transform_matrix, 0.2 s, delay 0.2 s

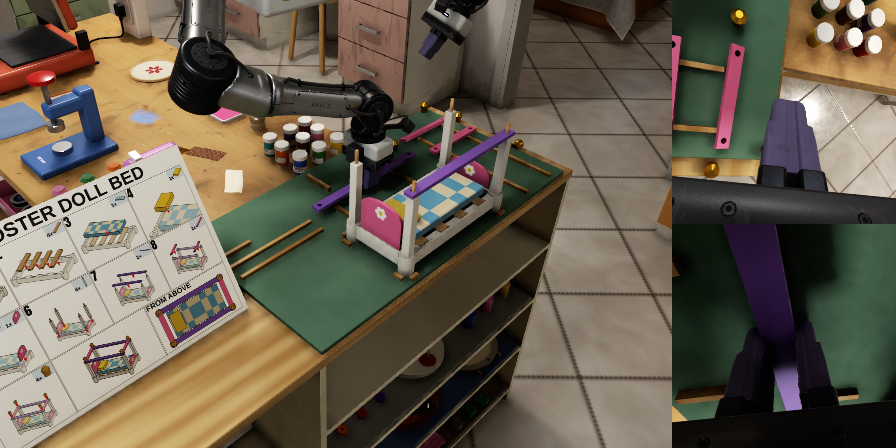R 432 -130 41, 0 0 -100, 99 14 0, 19. L 298 144 201, -9 -60 -79, -97 -12 21, 0. Base. Camera 1293 -849 817, -63 46 -63, 59 81 1
right matrix: -0.140 0.990 0.003 0.432 0.990 0.140 0.004 -0.130 0.004 0.004 -1.000 0.041; gripper: 0.019
left matrix: 0.221 -0.971 -0.092 0.298 -0.788 -0.122 -0.603 0.144 0.574 0.206 -0.792 0.201; gripper: 0.000
base: 0.000 0.000 0.000

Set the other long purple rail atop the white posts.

right matrix: -0.140 0.990 0.001 0.436 0.990 0.140 0.003 -0.130 0.003 0.001 -1.000 0.132; gripper: 0.000
left matrix: 0.221 -0.971 -0.092 0.299 -0.788 -0.122 -0.603 0.143 0.574 0.206 -0.792 0.201
